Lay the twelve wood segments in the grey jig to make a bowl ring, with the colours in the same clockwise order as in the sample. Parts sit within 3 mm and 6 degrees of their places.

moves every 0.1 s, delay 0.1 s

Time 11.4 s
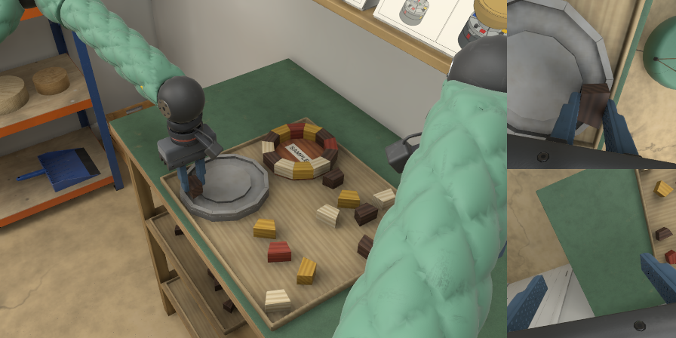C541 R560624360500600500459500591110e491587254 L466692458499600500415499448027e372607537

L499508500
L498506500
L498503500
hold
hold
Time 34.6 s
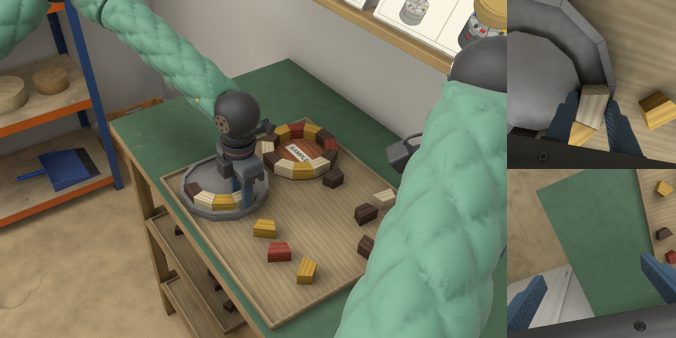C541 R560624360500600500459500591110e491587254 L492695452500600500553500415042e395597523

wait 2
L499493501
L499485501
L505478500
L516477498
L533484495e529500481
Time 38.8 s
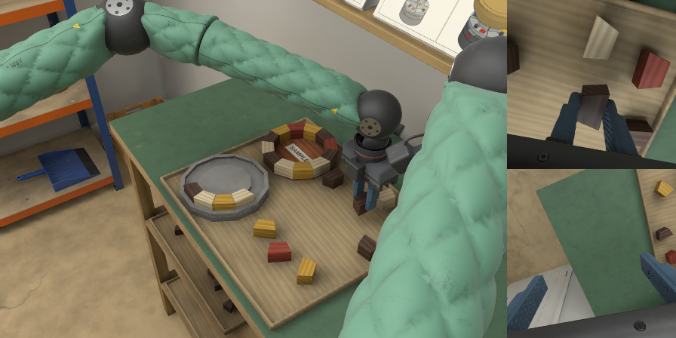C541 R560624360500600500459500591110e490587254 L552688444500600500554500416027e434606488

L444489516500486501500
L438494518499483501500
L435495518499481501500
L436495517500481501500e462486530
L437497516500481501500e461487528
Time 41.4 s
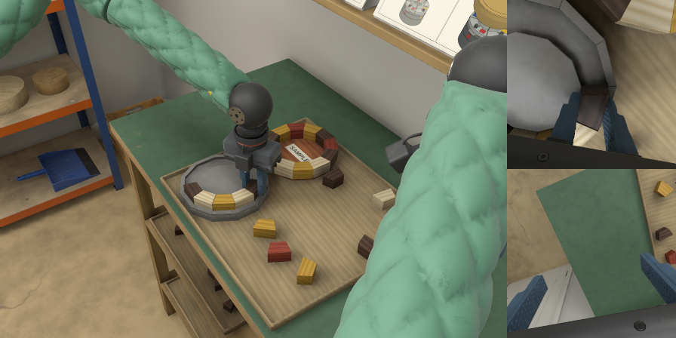C541 R560624360500600500459500591110e491587254 L498695460500600500588500452027e396594521

hold
hold
L498499501
L498497501
L498490501
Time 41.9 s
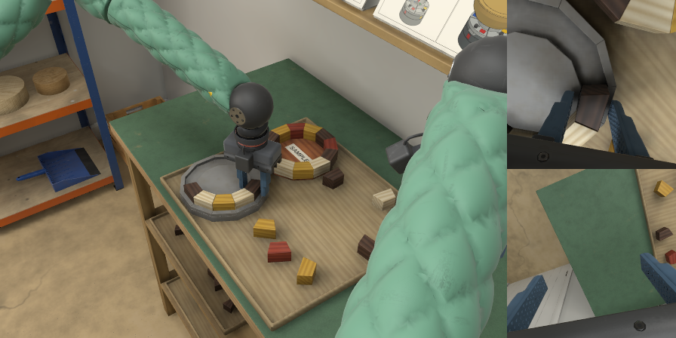C541 R560624360500600500459500591110e491587254 L498696460500600500588500452042e396594521

L499482499500501500500
L502478491500506500500e508495493
L505479480500513500500e515496489
L510487465500524500500e527502483
L514496454500534500500e536510479
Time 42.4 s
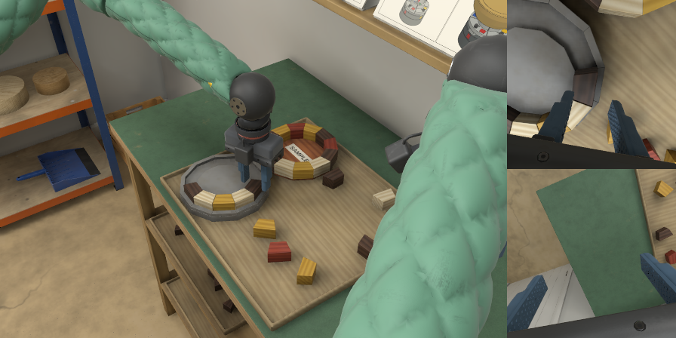C541 R560623360500600500459500591110e490587254 L500687452500600500577500437042e399591517

L515503449500540500500e540515477
L515503451499540500500e539516476
L515503449499540500500e539516474
L514503452499535499500e537516473
L510502461500526499500
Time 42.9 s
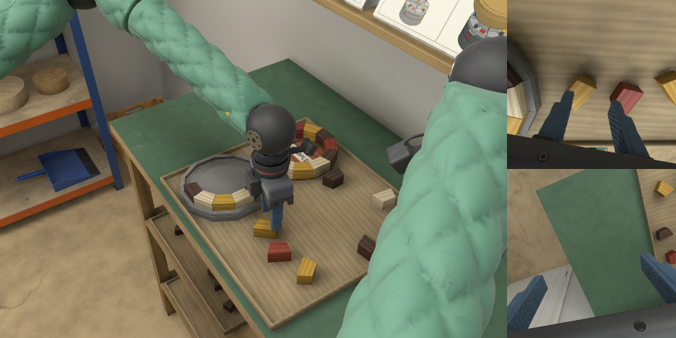C541 R560624360500600500459500591110e491587254 L508689428499600500525500403042e413594507

L506501475500516499500
L503499488
hold
hold
L498499501500500500500
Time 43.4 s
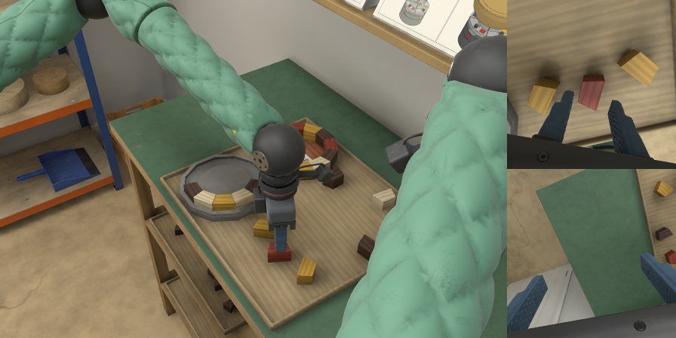C541 R560623360500600500459500591110e491587254 L510690419500600500505500400042e420596501

hold
L499506500
L499513501
L498517501
L498516501
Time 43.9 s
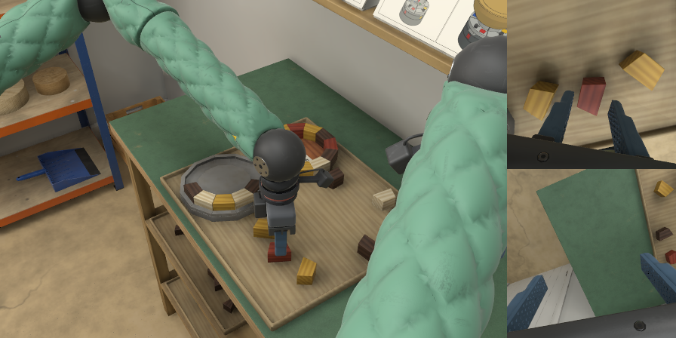C541 R560624359500600500459500591110e490587254 L510694419500600500505500400042e421598501

L498513500
L499509500
hold
hold
hold
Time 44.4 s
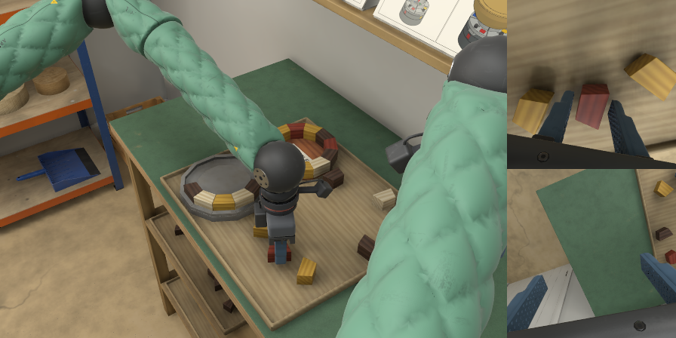C541 R560624360500600500459500591110e490587254 L510699419500600500505500400042e422601501

hold
L498499500500500500460
L498499500500500500460
L499499500500500500462
hold
L499497501
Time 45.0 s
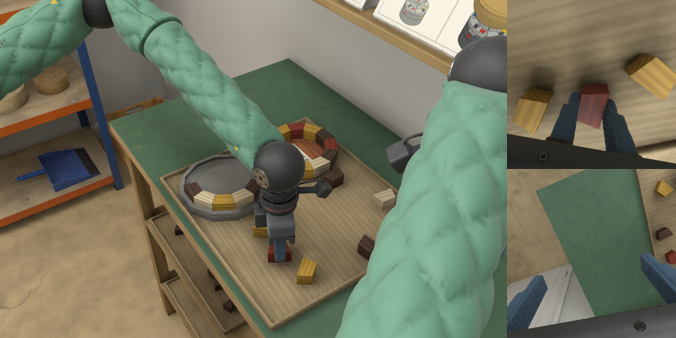C541 R560624360500600500459500591110e491587254 L510699419500600500505500400027e423601501

L498490501
L498482501
L497473504500497500500
L496469511500491500500
L494475525500480500500e487490509
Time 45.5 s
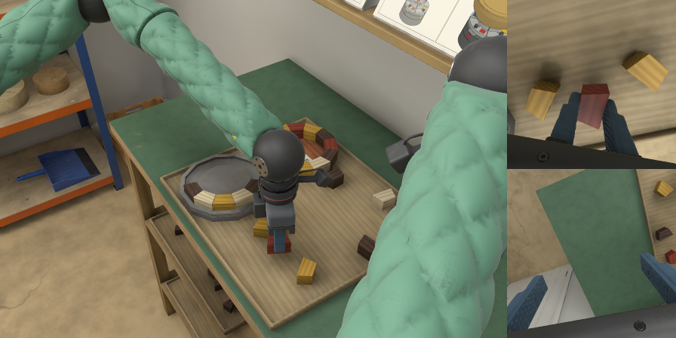C541 R560624360500600500459500591110e491587254 L510690421500600500510500401027e419597502

L491484538500470500500e482492514
L490491544500463500500e480493515
L490493543500461500500e481495514
L490495541500460500500e483495512
L491496539500460500500e485497511
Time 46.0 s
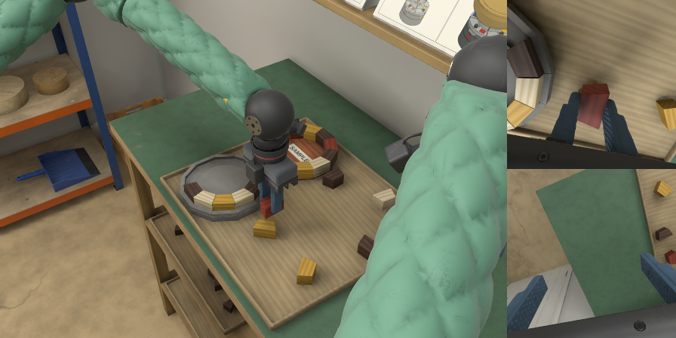C541 R560624360500600500459500591110e491587254 L506685439500600500562500421027e409591510

L491498540500459500500e485498511
L490500541500460500500e485499510
L489501543500461500500
L489501544500464500500
L491502536500473500500
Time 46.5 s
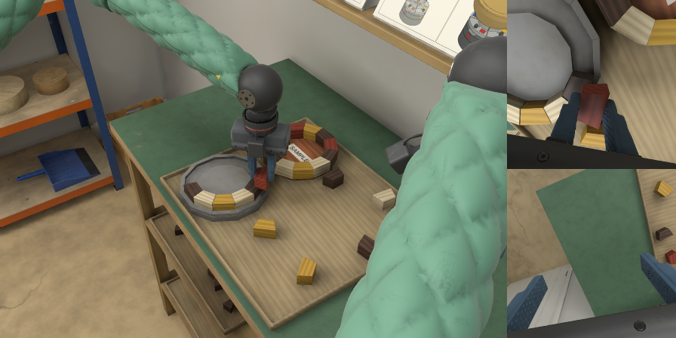C541 R560624360500600500459500591110e491587254 L502686463500600499599500487027e395588518

L493501526501483500500
L496499512501493501500
L498498504
L499499500500500500500
hold
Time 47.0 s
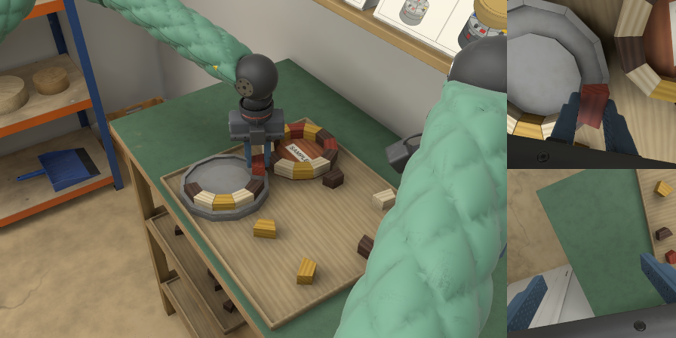C541 R560624360500600500459500591110e490587254 L501686470499600500600501503027e392587520

hold
L498502501
L498506500
L498511499
L497513498
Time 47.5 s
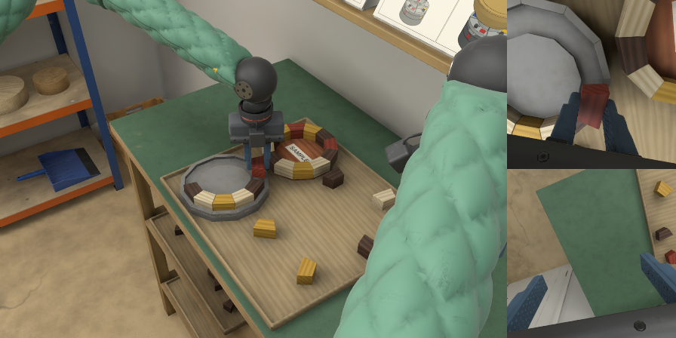C541 R560623360500600500459500591110e490587254 L501689469500600500600500503027e393589520

L497513498
L498511499
L498508500
L498506501
hold
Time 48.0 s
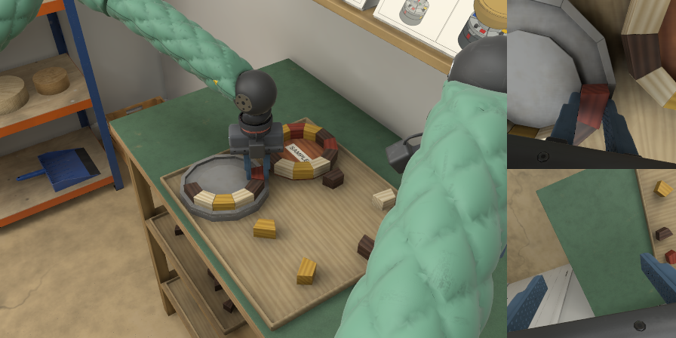C541 R560624360500600500459500591110e490587254 L500695469500600500600500503027e394591521

hold
hold
L499499500500500500515
hold
hold
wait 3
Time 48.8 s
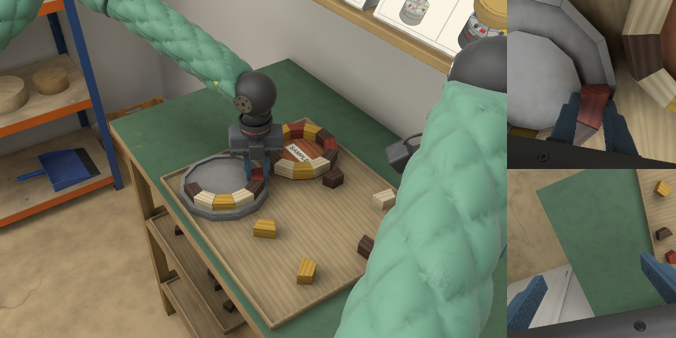C541 R560624360500600500459500591110e491587254 L500695469500600500600500503040e394591521

hold
hold
L499497501
L499491501e505499497
L500483500500501500500
L507477500500505500500
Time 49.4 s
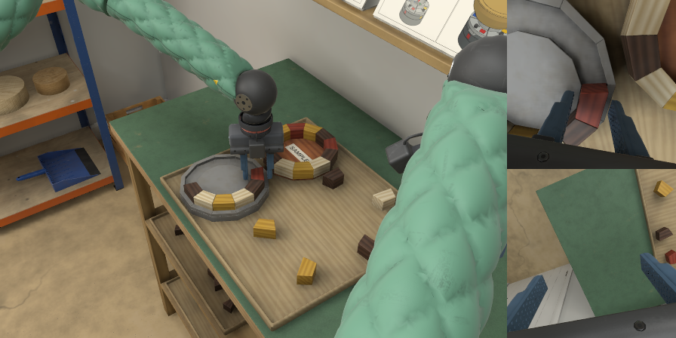C541 R560624360500600500459500591110e490587254 L500694469500600500600500503042e394591521

L518479501500511500500
L535488503500522500500
L548497504500532500500
L554503504500538500500
L554504504500539499500e546530476
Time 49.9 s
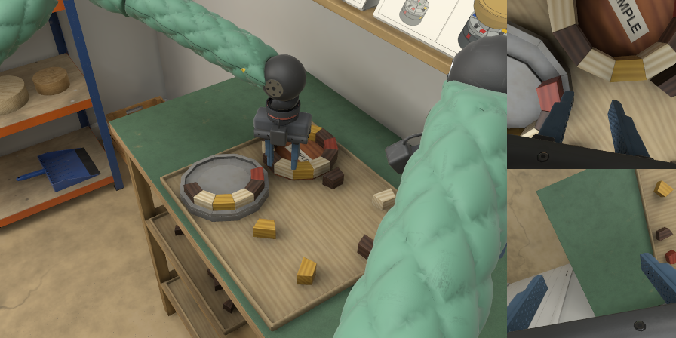C541 R560624360500600500459500591110e491587254 L517687470499600500594501467042e402593516

L552504503500538499500e546530473
L549502503500534499500e544530471
L539502502500525499500
L526501502500514499500
L512500502500506499500
